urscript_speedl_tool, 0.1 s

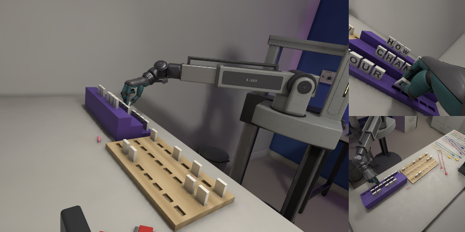R -156 309 973, -20 94 -29, -79 -33 -52, 5, tips 14 38 122, 23 58 122, 6 58 122, -8 29 64, -17 31 56. Base. Camera 1200, 6 33 94, 99 -17 0

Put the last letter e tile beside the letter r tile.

speedl(in_tool([0.003, -0.012, 0.011, 0.00, 0.00, 0.00]), a=5)
rq_move(255)
set_thumb([0.000, 0.000, 0.000])
set_index([0.000, 0.000, 0.000])
set_middle([0.000, 0.000, 0.000])
set_ring([0.000, 0.000, 0.000])
set_little([0.000, 0.000, 0.000])
set_base([0.000, 0.000, 0.00])
